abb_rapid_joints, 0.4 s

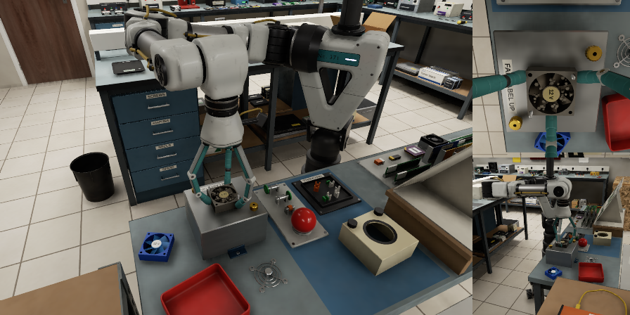R joints 109 38 -95 97 -80 91 -144, 524 -92 102, 0 0 -100, 92 40 0, 62, tips 0 -38 199, 32 20 199, -30 18 199. Torso joints 274. Camera 924 178 531, -71 -42 -56, -51 86 0
MoveAbsJ [108.7,37.5,-95.2,97.1,-79.9,91.5,-144.2], vmax, fine, tool0;
g_MoveTo 61.8;
Set_thumb [0.0,-38.4,199.0];
Set_index [32.4,20.5,199.3];
Set_middle [-30.4,17.6,199.3];
Set_torso [274.4];

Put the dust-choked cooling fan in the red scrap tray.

MoveAbsJ [109.3,37.4,-94.8,96.7,-79.2,92.2,-144.4], vmax, fine, tool0;
g_MoveTo 46.8;
Set_thumb [0.0,-17.7,194.7];
Set_index [6.8,2.0,191.7];
Set_middle [-6.4,4.2,192.7];
